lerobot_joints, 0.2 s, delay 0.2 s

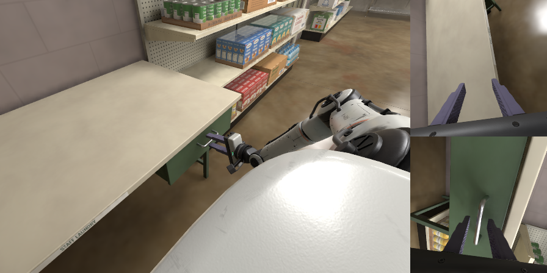R joints 25 73 -85 75 105 42 -104, 491 -581 738, 93 -16 -32, 32 0 95, 40. L joints 46 78 -36 142 72 -65 -33, 428 204 1019, 58 -36 -73, -79 -2 -62, 60. Torso joints 356. Base. Head -52 42. Camera 121 -66 1332, 46 -59 -67, -79 -61 0
{"right_j1.pos": 25.3, "right_j2.pos": 72.7, "right_j3.pos": -84.8, "right_j4.pos": 75.1, "right_j5.pos": 105.3, "right_j6.pos": 42.3, "right_j7.pos": -104.2, "right_grip.pos": 31, "left_j1.pos": 46.1, "left_j2.pos": 78.0, "left_j3.pos": -36.5, "left_j4.pos": 142.1, "left_j5.pos": 71.8, "left_j6.pos": -64.9, "left_j7.pos": -33.4, "left_grip.pos": 47, "t1.pos": 356.4, "forward.pos": 0.0, "left.pos": 0.0, "turn_left.pos": 0.0, "pan.pos": -52.1, "tilt.pos": 42.0}

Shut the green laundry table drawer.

{"right_j1.pos": 24.0, "right_j2.pos": 74.5, "right_j3.pos": -84.8, "right_j4.pos": 78.0, "right_j5.pos": 106.0, "right_j6.pos": 43.6, "right_j7.pos": -103.6, "right_grip.pos": 31, "left_j1.pos": 46.1, "left_j2.pos": 78.1, "left_j3.pos": -36.4, "left_j4.pos": 142.2, "left_j5.pos": 71.8, "left_j6.pos": -64.8, "left_j7.pos": -33.3, "left_grip.pos": 47, "t1.pos": 356.4, "forward.pos": 0.1, "left.pos": 0.0, "turn_left.pos": 0.0, "pan.pos": -52.0, "tilt.pos": 42.0}
